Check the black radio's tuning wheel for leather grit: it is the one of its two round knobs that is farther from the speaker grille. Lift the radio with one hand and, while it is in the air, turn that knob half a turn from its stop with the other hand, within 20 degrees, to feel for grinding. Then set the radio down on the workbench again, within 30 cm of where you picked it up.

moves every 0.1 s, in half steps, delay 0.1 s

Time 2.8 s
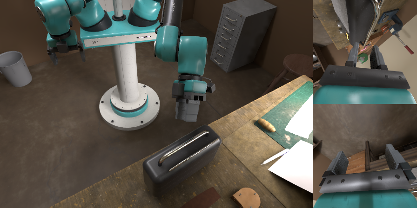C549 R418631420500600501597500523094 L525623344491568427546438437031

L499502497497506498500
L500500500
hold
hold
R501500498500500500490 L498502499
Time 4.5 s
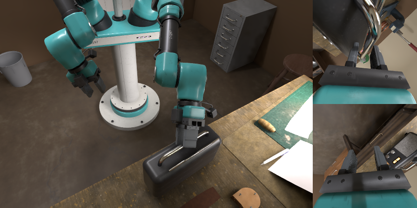C549 R451642387542590487591458502044 L525634329493561421539429441031

R561516436489518468500
R556516440488518470500
R552514442489518468500
R549512443489518468500 L500498500
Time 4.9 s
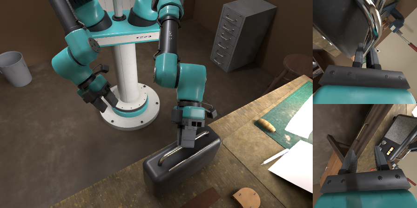C549 R464647373558577475579439495044 L525634329493561421539429442012

R546510446488518470500 L500492500
R545510447488518470500 L500484500
R543508451488520470500 L500466500
R541506454488520470500 L501448498
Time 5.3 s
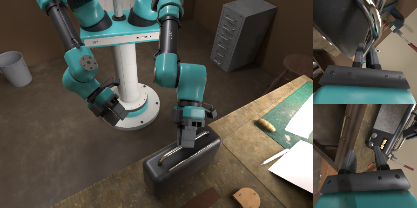C549 R474649361569560460562422491044 L525634329493562422539429441012

R534504457488520472500 L501440498
R531504458488520472500 L502436501
R530502460487520471500 L501446503
R528502461487520471500 L502466501
